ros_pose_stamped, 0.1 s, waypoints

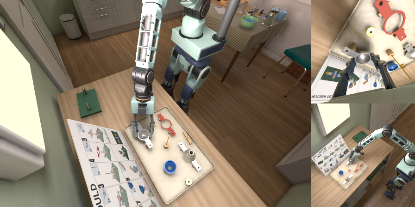R 575 361 58, 23 36 -91, -82 57 1, 56. Base. Camera 698 635 695, -33 -49 -80, -85 53 3
pose: {position: {x: 0.5749, y: 0.3607, z: 0.0577}, orientation: {x: -0.452, y: 0.865, z: 0.107, w: 0.189}}
gripper: {position: 0.0556}
base: {forward: 0.0000, left: 0.0000, turn_left: 0.000}

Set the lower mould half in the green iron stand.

pose: {position: {x: 0.5756, y: 0.3598, z: 0.0702}, orientation: {x: -0.453, y: 0.865, z: 0.102, w: 0.192}}
gripper: {position: 0.0460}
base: {forward: -0.0001, left: 0.0001, turn_left: 0.000}
